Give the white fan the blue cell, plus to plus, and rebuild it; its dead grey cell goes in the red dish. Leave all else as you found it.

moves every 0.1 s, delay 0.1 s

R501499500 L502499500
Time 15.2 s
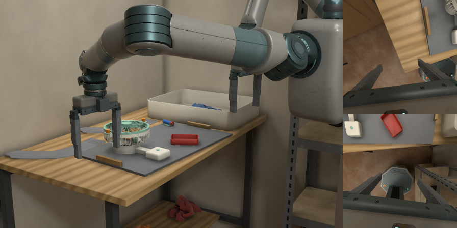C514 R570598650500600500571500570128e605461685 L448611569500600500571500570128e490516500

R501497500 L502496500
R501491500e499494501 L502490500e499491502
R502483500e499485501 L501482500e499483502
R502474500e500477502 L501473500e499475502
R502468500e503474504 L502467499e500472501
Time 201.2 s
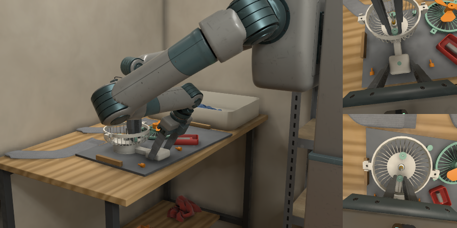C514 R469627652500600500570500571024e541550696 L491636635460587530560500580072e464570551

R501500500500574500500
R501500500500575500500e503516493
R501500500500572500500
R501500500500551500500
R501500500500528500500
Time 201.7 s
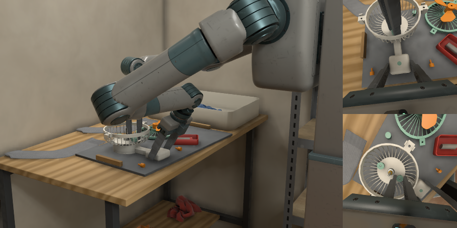C514 R469627652500600500596500472024e543556694 L491636635460587530560500580072e464570551

hold
hold
hold
hold
R501500500500474500510
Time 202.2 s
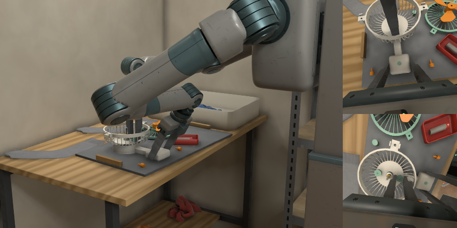C514 R469627652500600500586500449024e543558693 L491636635460587530560500580072e464569551

R501500500500450500500e496487504
R501499500500431500500
R501498500500426500500
R502498500500426500500e495483504
R502499499500427500500
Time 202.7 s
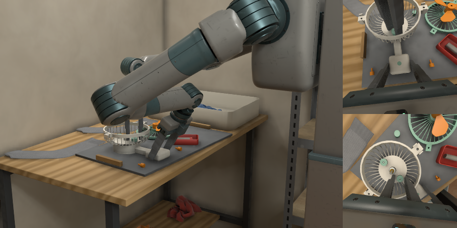C514 R469627652500600500597500524034e542552695 L491636635460587530560500580072e464570551

R501498500500428500500
R501499499500428500500e495486502
R501498500500428500500
R501499500500428500500
R502499500500428500500e496488501
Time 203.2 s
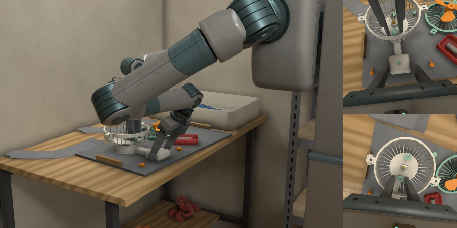C514 R469627651500600500536500593034e540547696 L491636635460587530560500580072e464570551

R501498500500428500500
R502499500500428500500
R501498500500428500500
R501499500500428500500e496489500
R501499500500428500500
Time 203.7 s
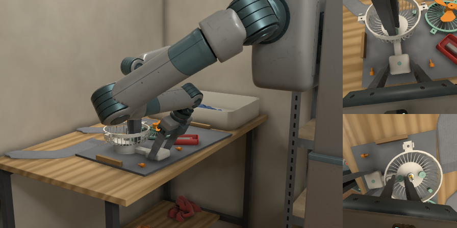C514 R469627652500600500436500577034e539542697 L491636635460587530560500580072e464569551

R501499500500428500500
R501498500500428500500
R501499499500428500500e497490499
R501499500500428501500
R501498500500429501500
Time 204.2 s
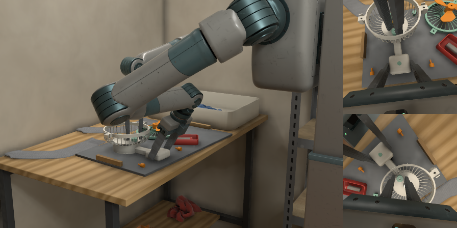C514 R469627651500600500402500481034e537538697 L491636635460587530560500580072e464570551

R502499500500429500500
R502499500500428500500
R501499500500428500500e497493498
R501498500500432500500
R501498500500452500500
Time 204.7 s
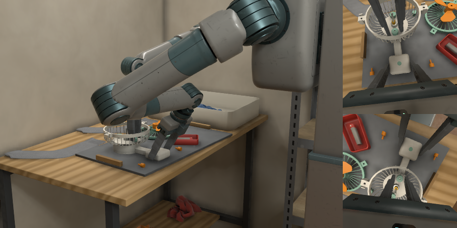C514 R469627651500600500468500405034e537535697 L491636635460587530560500580072e464570551

R501499500500478500481
R501499500500514500500
R501499500500544500500
R501499500500563500500e501506499
R501499500500570500500
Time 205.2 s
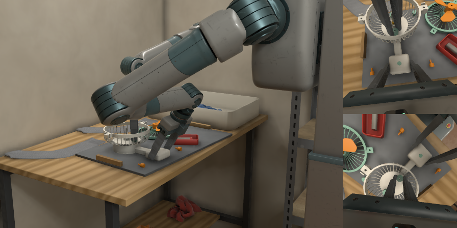C514 R469627652500600500488500401022e536534697 L491636635460587530560500580072e464569551

R501499499500571500500
R501499499500572500490e502508499
R501499499500572500500
R501499500500572500500
R501499500500572500500e502508499
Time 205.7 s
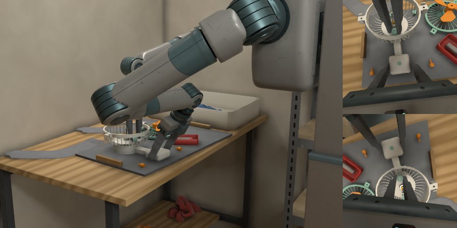C514 R469627652500600500408500460022e537537697 L491636635460587530560500580072e464570551

R501499500500572500500
R501499500500572500500
R501499499500572500500e502510498
R501499499500572500500
R501500499500572500500
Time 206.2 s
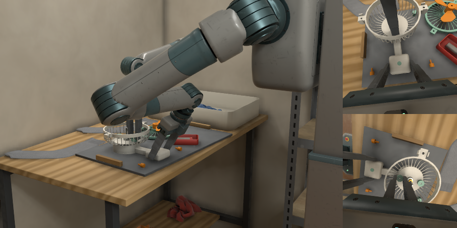C514 R469627652500600500421500561022e538541697 L491636635460587530560500580072e464570551

R501500500500572500500e502511497
R501500500500572500500
R501500500500572500500
R501500500500572500500
R501500500500572500500e504513497
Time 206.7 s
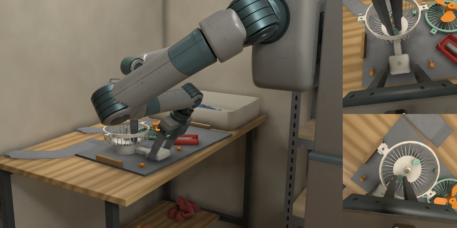C514 R469627652500600500514500599022e540546697 L491636635460587530560500580072e464570551

R501500500500572500500
R501500500500572500500
R501500500500573500500e503514495
R501500500500574500500
R501500500500575500500
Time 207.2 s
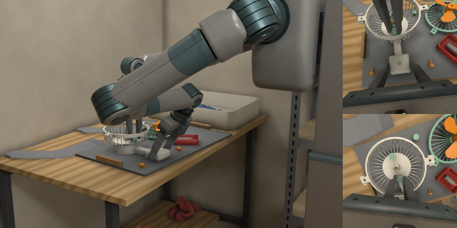C514 R469627651500600500597500525022e542553695 L491636635460587530560500580072e464570551

R501500500500572500500e504515494
R502500500500551500500
R502500500500527500500
hold
hold
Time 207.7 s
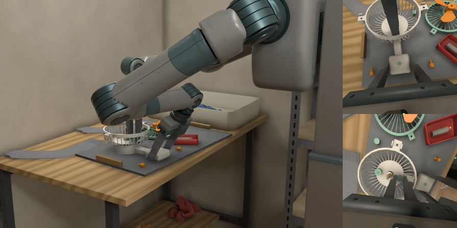C514 R469627652500600500588500452022e543557694 L491636635460587530560500580072e464570551

hold
hold
R502500500500475500511
R502500500500451500500
R501499500500433500500
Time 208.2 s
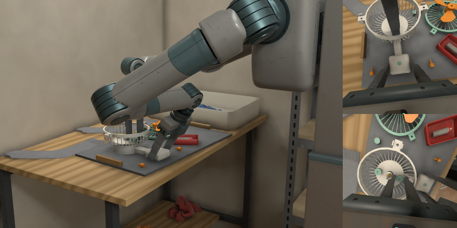C514 R469627652500600500593500462033e543556694 L491636635460587530560500580072e464570551

R501498499500429500500e494483504
R500498500500428500500
R501499500500428500500
R501499500500428500500e495485502
R502499500500428500500
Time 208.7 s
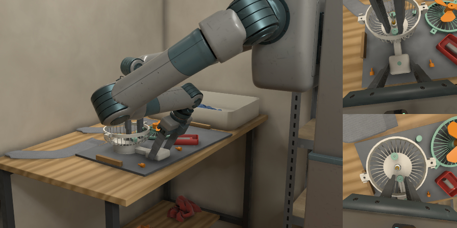C514 R469627652500600500579500561033e541550696 L491636635460587530560500580072e464570551

R501498500500428500500
R501499500500428500500
R501499500500428500500e496488501
R501498499500428500500
R502498500500428500500
